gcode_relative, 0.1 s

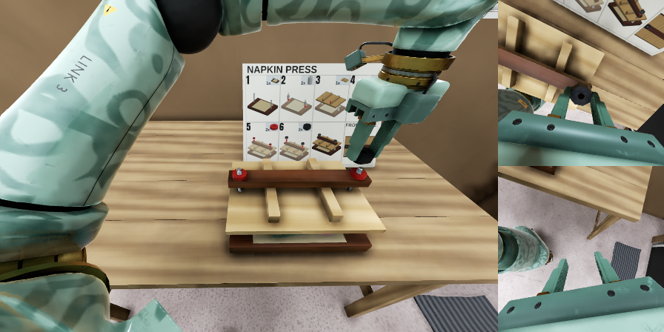R 363 -341 148, 34 25 -91, 87 -45 20, 50. L 560 13 175, -1 0 -100, 72 -69 -1, 36. Base. Head 34 41. Camera 233 47 358, 62 43 -66, 57 -82 0

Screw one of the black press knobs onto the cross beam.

T2 G91 G1 X-2.0 Y-2.3 Z-0.4 A0.0 B0.0 C0.0 S26.0
